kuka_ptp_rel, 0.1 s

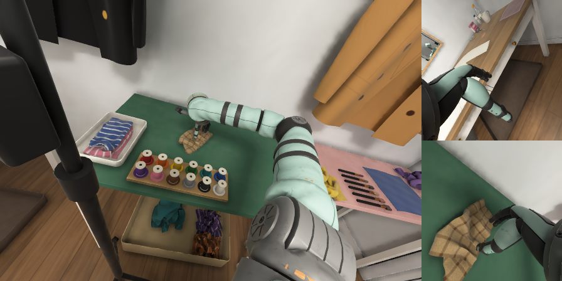R joints 31 92 -22 99 87 -106 139, 491 -573 52, 0 0 -100, 12 -99 0, 54, tips 13 6 104, 17 73 106, 4 73 105. L joints 90 63 -55 95 88 -98 90, 666 220 168, 0 0 -100, -99 -16 0, 81, tips 13 10 103, 18 -89 104, 3 -89 105. Torso joints 110. Base. Head -55 30. Camera 213 -75 497, 31 -71 -63, -78 -57 26

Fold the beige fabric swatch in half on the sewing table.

R: PTP_REL {A1 0.45, A2 -0.16, A3 -0.32, A4 0.18, A5 0.45, A6 -0.91, A7 1.08}
R: GRIP(54.1)
